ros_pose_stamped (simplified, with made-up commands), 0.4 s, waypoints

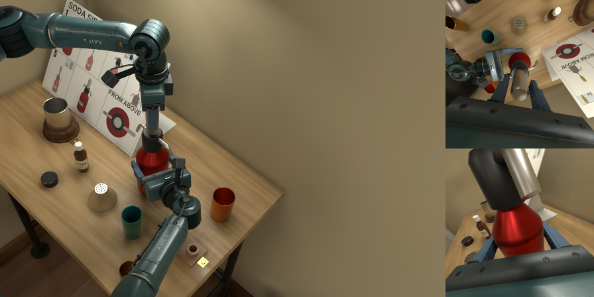R 536 200 948, 1 97 -22, 100 -1 -1, 83. L 535 195 1115, 1 0 -100, 32 95 0, 41. Base. Camera 274 -410 1792, 41 51 -76, 86 -50 13
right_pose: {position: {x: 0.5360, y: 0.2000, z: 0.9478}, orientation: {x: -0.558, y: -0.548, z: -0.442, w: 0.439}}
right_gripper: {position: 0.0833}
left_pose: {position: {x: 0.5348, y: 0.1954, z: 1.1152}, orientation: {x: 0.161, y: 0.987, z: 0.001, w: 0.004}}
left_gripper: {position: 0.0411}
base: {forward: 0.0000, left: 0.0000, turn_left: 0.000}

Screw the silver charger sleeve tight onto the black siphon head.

right_pose: {position: {x: 0.5363, y: 0.1991, z: 0.9484}, orientation: {x: -0.556, y: -0.550, z: -0.440, w: 0.441}}
right_gripper: {position: 0.0720}
left_pose: {position: {x: 0.5349, y: 0.1953, z: 1.1171}, orientation: {x: -0.278, y: 0.961, z: -0.004, w: 0.004}}
base: {forward: -0.0002, left: 0.0002, turn_left: 0.000}
